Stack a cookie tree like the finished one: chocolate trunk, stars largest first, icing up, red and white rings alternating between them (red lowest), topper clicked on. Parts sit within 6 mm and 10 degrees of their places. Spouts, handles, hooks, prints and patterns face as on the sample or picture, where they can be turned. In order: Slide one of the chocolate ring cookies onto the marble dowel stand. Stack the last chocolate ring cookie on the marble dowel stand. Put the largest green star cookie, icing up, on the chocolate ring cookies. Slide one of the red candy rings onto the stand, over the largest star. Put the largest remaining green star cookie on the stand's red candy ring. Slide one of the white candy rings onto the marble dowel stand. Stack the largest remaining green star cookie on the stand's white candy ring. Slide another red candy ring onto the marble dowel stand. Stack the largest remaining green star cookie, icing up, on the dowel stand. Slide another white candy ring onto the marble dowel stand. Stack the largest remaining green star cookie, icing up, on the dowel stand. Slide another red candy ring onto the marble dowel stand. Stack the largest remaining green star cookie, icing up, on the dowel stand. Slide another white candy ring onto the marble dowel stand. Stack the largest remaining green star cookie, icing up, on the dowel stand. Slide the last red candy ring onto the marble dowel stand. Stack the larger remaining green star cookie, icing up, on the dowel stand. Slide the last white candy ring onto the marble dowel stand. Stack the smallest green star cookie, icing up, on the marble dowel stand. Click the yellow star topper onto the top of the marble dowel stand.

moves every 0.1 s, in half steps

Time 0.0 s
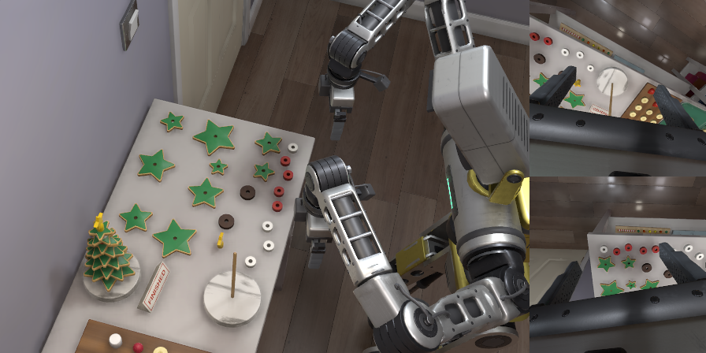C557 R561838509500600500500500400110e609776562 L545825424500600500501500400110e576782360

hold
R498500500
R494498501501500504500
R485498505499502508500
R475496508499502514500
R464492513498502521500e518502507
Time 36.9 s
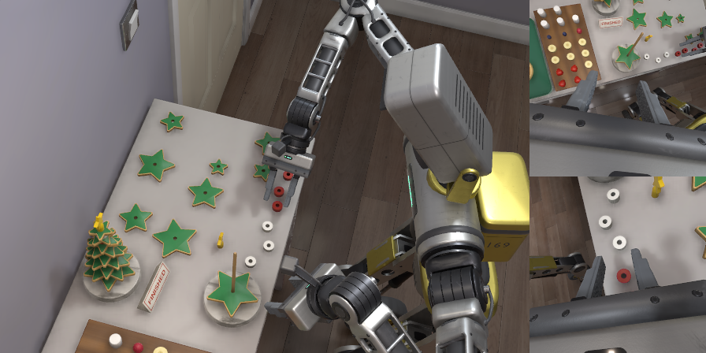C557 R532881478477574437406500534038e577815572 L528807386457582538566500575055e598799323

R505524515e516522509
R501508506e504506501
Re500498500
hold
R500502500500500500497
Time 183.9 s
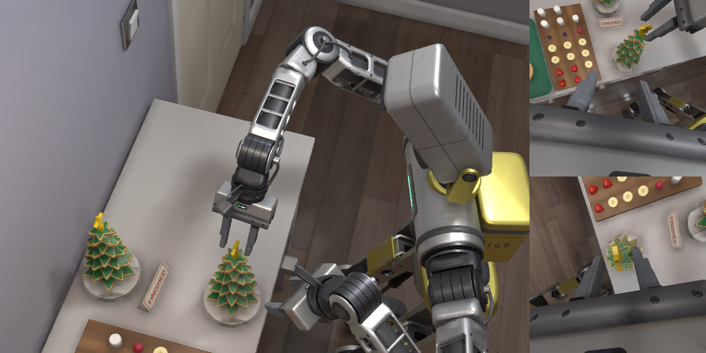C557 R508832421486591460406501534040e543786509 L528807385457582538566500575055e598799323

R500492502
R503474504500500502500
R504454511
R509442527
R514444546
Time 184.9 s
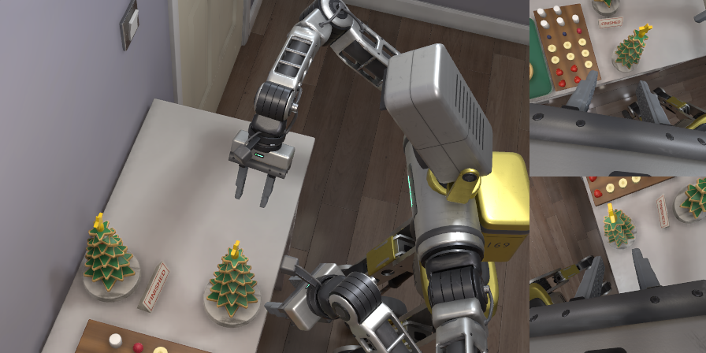C557 R515817440485591460406500534040e550781526 L528807385457582538566500575055e598799323

hold
hold
hold
hold
hold
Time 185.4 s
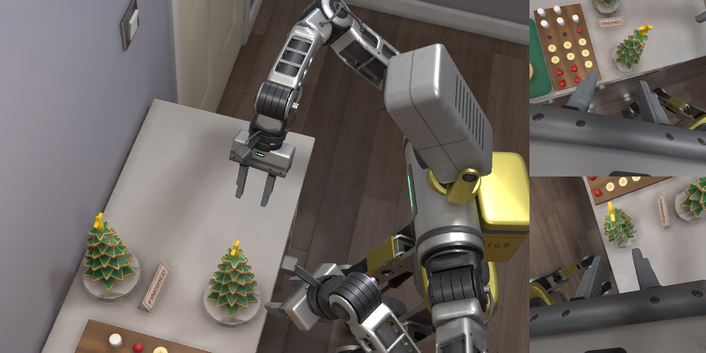C557 R515817440486591460406500534040e550781527 L528807385457582538566500575055e598799323

hold
hold
hold
hold
hold
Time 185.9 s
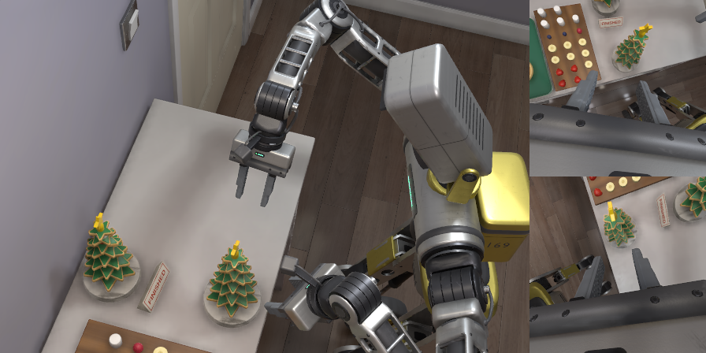C557 R515817440486591460406500534040e550781527 L528807385457582538566500575055e598799323

done
